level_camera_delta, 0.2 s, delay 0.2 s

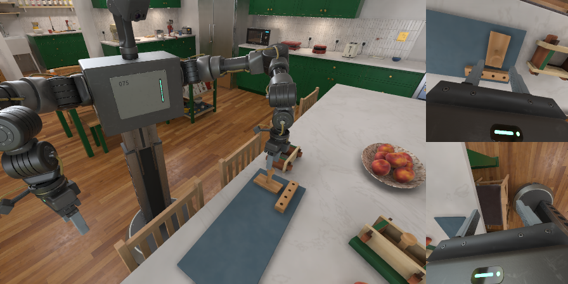R -371 494 332, 14 99 -9, -84 16 52, 80. L 247 533 637, 0 100 0, 65 0 76, 54. Base. Camera 667, 0 56 83, 100 -1 0

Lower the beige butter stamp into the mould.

R500500500 L501532498500501500500
